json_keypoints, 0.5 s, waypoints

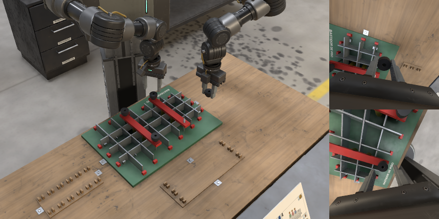R 292 57 132, 0 -1 -100, -52 -85 1, 50. L 410 265 151, 0 0 -100, 85 52 0, 33. Base. Camera 1477 -223 1124, -71 20 -68, 27 96 1
{"right": {"points": [292.6, 58.0, 251.5, 310.6, 86.8, 131.2, 274.0, 27.4, 131.8]}, "left": {"points": [410.2, 264.5, 271.3, 432.3, 278.6, 151.2, 387.3, 250.9, 151.3]}, "base": [0.0, 0.0, 0.000]}

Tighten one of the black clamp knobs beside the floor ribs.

{"right": {"points": [291.9, 60.8, 241.7, 310.1, 90.4, 121.7, 273.5, 31.0, 121.8]}, "left": {"points": [461.0, 154.8, 269.3, 466.8, 163.1, 149.3, 455.7, 146.5, 149.3]}}
